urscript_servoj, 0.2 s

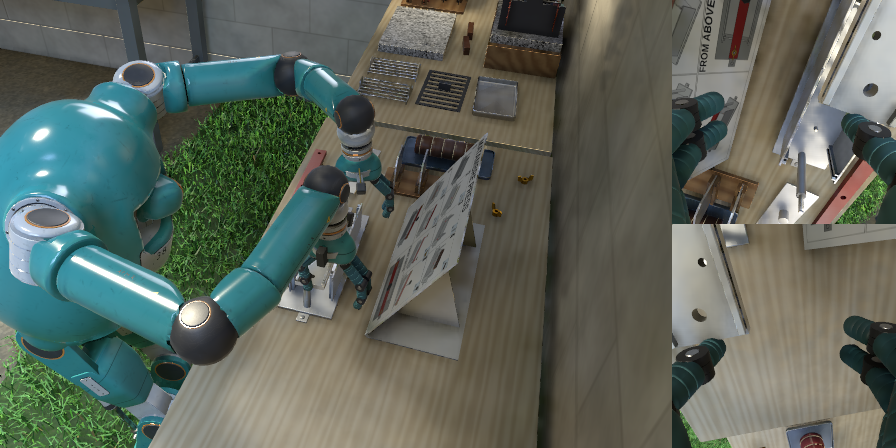R joints 97 53 -59 98 88 -101 83, 505 -132 179, 8 -3 -100, 96 -28 8, 85, tips 0 -52 145, 12 50 147, -12 50 147. L joints 99 45 -59 88 -96 102 -111, 539 99 182, 10 3 -99, -99 -10 -11, 85, tips 0 51 145, 12 -50 147, -12 -50 147. Torso joints 448. Base. Camera 563 -933 1066, -5 74 -67, 99 10 3
servoj([1.6898, 0.9203, -1.0252, 1.7189, 1.5395, -1.7684, 1.4445]) # right
rq_move(83) # right
set_thumb([0.000, -0.052, 0.145]) # right
set_index([0.012, 0.050, 0.147]) # right
set_middle([-0.012, 0.050, 0.147]) # right
servoj([1.7264, 0.7856, -1.0235, 1.5422, -1.6774, 1.7826, -1.9408]) # left
rq_move(84) # left
set_thumb([0.000, 0.051, 0.145]) # left
set_index([0.012, -0.050, 0.147]) # left
set_middle([-0.012, -0.050, 0.147]) # left
set_torso([0.448])
set_base([0.000, 0.000, 0.0000])

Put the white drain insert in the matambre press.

servoj([1.6926, 0.9156, -1.0219, 1.7191, 1.5427, -1.7635, 1.4658]) # right
rq_move(78) # right
set_thumb([0.000, -0.054, 0.145]) # right
set_index([0.012, 0.051, 0.147]) # right
servoj([1.7286, 0.7794, -1.0207, 1.5420, -1.6734, 1.7786, -1.9206]) # left
rq_move(76) # left
set_thumb([0.000, 0.055, 0.145]) # left
set_index([0.012, -0.051, 0.147]) # left
set_middle([-0.012, -0.051, 0.147]) # left
set_base([0.006, 0.006, 0.0139])
